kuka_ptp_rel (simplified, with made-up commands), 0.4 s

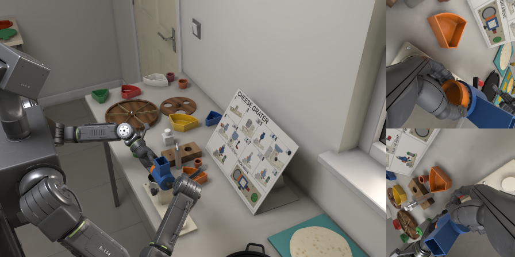R joints 30 31 -35 105 76 -64 118, 500 -13 194, 0 100 -1, 34 -1 -94, 0, tips 27 66 80, 23 94 101, 5 33 54, -8 32 49, -18 31 46. L joints 12 42 -26 105 87 -52 91, 473 104 132, 1 -100 2, -50 1 87, 47, tips 12 -7 105, 18 -65 105, 4 -68 105, -10 -65 102, -23 -64 92. Torso joints 829. Base. Camera 103 -1000 1151, 34 73 -59, 90 -43 -2

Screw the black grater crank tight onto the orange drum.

R: PTP_REL {A1 -1.47, A2 -0.80, A3 -0.60, A4 -2.96, A5 -0.05, A6 1.79, A7 -3.56}
L: PTP_REL {A1 0.04, A2 -0.03, A3 -0.02, A4 -0.09, A5 0.02, A6 -0.02, A7 -0.04}
L: GRIP(53.9)
L: SET_thumb({thumb_x 1.2, thumb_y 8.9, thumb_z 0.1})
L: SET_index({index_x 0.5, index_y -8.0, index_z 0.2})
L: SET_middle({middle_x -0.1, middle_y -7.3, middle_z 0.2})
L: SET_ring({ring_x -0.2, ring_y -7.0, ring_z 0.2})
L: SET_little({little_x -0.1, little_y -6.4, little_z 0.0})
